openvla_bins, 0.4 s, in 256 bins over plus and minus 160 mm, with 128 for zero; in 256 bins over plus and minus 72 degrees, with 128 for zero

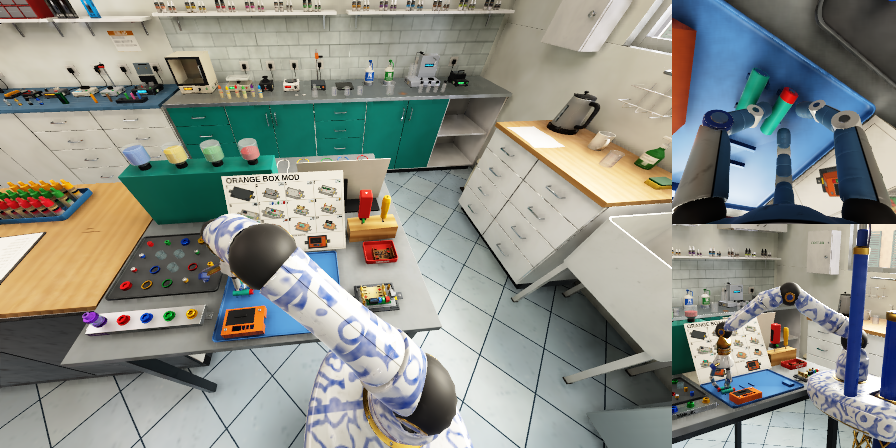R -312 188 772, -1 66 75, -10 -75 65, 33, tips 0 -24 146, 21 12 147, -21 12 147. Base. Camera 718, 0 -68 -73

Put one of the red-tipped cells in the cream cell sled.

128 128 128 128 128 128 34 128 130 128 125 126 128 133 125 128 128 128 128
